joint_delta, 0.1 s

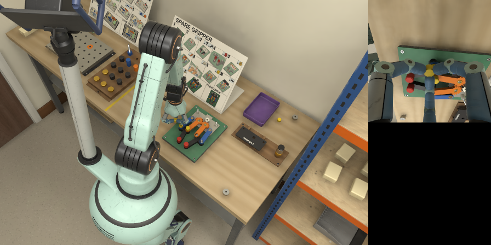R joints -19 20 139 -7 15 50, 285 105 71, 0 1 -100, 90 -43 -1, 13, tips 0 -15 131, 13 7 130, -11 7 130. Torso joints 286. Base. Camera -339 -455 1322, 43 35 -83, 64 -77 0

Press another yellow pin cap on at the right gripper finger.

R612497504525497375487t500508494i488494492m511494492 B500500500
